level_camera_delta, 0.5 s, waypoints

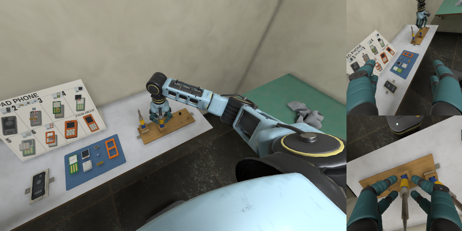R -60 558 412, 0 100 0, -99 0 -14, 27, tips 19 -21 131, 19 22 131, -19 22 131, -19 -22 131. L -449 336 -13, 28 55 79, 83 27 -49, 112, tips 19 66 131, 19 -66 131, -19 -66 131, -19 66 131. Base. Head -28 52. Camera 703, 0 79 61, 100 0 0

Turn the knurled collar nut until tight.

R516500516500350500500i500500500m500499500r500501500 L500500501500500500500 B500501500 E501500
